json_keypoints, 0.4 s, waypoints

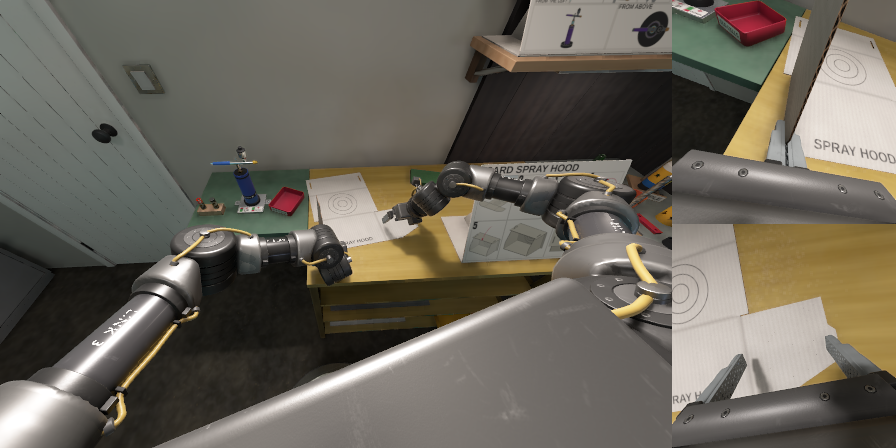R 538 -417 861, 45 -3 -89, -12 -99 -2, 110. L 533 -128 837, 77 -9 -64, -11 -99 0, 1. Base. Camera 120 -24 1477, 59 -21 -78, -33 -94 0
{"right": {"points": [483.7, -413.3, 967.8, 545.5, -352.6, 862.3, 530.4, -481.7, 859.3]}, "left": {"points": [441.6, -117.0, 913.6, 532.3, -138.0, 837.1, 534.6, -117.3, 837.1]}, "base": [0.0, 0.0, 0.000]}

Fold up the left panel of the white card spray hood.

{"right": {"points": [462.3, -437.6, 971.0, 526.1, -374.1, 868.5, 511.6, -503.1, 861.9]}, "left": {"points": [442.6, -117.3, 908.7, 532.2, -138.2, 831.0, 534.5, -118.2, 830.9]}, "base": [0.1, 0.0, 0.000]}
